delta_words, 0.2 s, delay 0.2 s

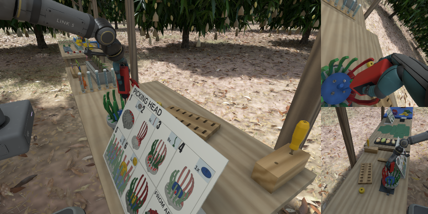R -154 227 681, 4 100 0, 24 -1 97, 35, tips 12 14 104, 20 62 105, 5 62 105. Base. Camera 479, 0 46 89, 100 0 0

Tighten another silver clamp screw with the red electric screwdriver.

R down 11 near 2 tipaway 0 close 15t506539485i498481495m499481493 B500500500
